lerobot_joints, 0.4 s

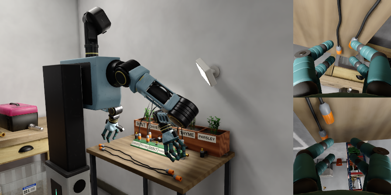R joints 21 57 -62 122 29 -106 63, 313 -310 888, 1 -49 -87, 100 -6 4, 31, tips 19 -23 131, 19 23 131, -19 23 131, -19 -23 131. L joints 48 47 -94 124 39 -103 96, 294 221 886, 6 42 -90, -97 -20 -16, 31, tips 19 23 131, 19 -24 131, -19 -23 131, -19 23 131. Torso joints 816. Base. Camera -537 -909 1305, 72 68 -11, 68 -73 -2
{"right_j1.pos": 21.3, "right_j2.pos": 56.5, "right_j3.pos": -61.7, "right_j4.pos": 122.4, "right_j5.pos": 29.1, "right_j6.pos": -106.0, "right_j7.pos": 63.3, "right_grip.pos": 27, "right_thumb_x.pos": 18.6, "right_thumb_y.pos": -23.3, "right_thumb_z.pos": 130.8, "right_index_x.pos": 18.6, "right_index_y.pos": 23.5, "right_index_z.pos": 131.2, "right_middle_x.pos": -18.6, "right_middle_y.pos": 23.0, "right_middle_z.pos": 130.7, "right_ring_x.pos": -18.6, "right_ring_y.pos": -23.5, "right_ring_z.pos": 131.1, "left_j1.pos": 48.0, "left_j2.pos": 47.0, "left_j3.pos": -94.3, "left_j4.pos": 124.1, "left_j5.pos": 39.3, "left_j6.pos": -103.4, "left_j7.pos": 96.3, "left_grip.pos": 28, "left_thumb_x.pos": 18.5, "left_thumb_y.pos": 23.4, "left_thumb_z.pos": 131.4, "left_index_x.pos": 18.6, "left_index_y.pos": -23.8, "left_index_z.pos": 130.7, "left_middle_x.pos": -18.6, "left_middle_y.pos": -22.9, "left_middle_z.pos": 130.9, "left_ring_x.pos": -18.6, "left_ring_y.pos": 23.0, "left_ring_z.pos": 130.8, "t1.pos": 816.3, "forward.pos": 0.0, "left.pos": 0.0, "turn_left.pos": 0.0}

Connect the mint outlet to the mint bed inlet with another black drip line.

{"right_j1.pos": 26.1, "right_j2.pos": 50.5, "right_j3.pos": -82.0, "right_j4.pos": 115.9, "right_j5.pos": 20.2, "right_j6.pos": -116.1, "right_j7.pos": 71.4, "right_grip.pos": 27, "right_thumb_x.pos": 18.6, "right_thumb_y.pos": -23.1, "right_thumb_z.pos": 131.0, "right_index_x.pos": 18.6, "right_index_y.pos": 23.3, "right_index_z.pos": 131.2, "right_middle_x.pos": -18.6, "right_middle_y.pos": 23.3, "right_middle_z.pos": 130.8, "right_ring_x.pos": -18.6, "right_ring_y.pos": -22.9, "right_ring_z.pos": 131.3, "left_j1.pos": 47.9, "left_j2.pos": 37.6, "left_j3.pos": -104.6, "left_j4.pos": 114.0, "left_j5.pos": 39.7, "left_j6.pos": -113.0, "left_j7.pos": 90.3, "left_grip.pos": 28, "left_thumb_x.pos": 18.5, "left_thumb_y.pos": 23.2, "left_thumb_z.pos": 130.9, "left_index_x.pos": 18.6, "left_index_y.pos": -23.9, "left_index_z.pos": 130.7, "left_middle_x.pos": -18.6, "left_middle_y.pos": -23.3, "left_middle_z.pos": 131.0, "left_ring_x.pos": -18.6, "left_ring_y.pos": 23.2, "left_ring_z.pos": 130.8, "t1.pos": 817.3, "forward.pos": -0.1, "left.pos": 0.2, "turn_left.pos": 0.0}
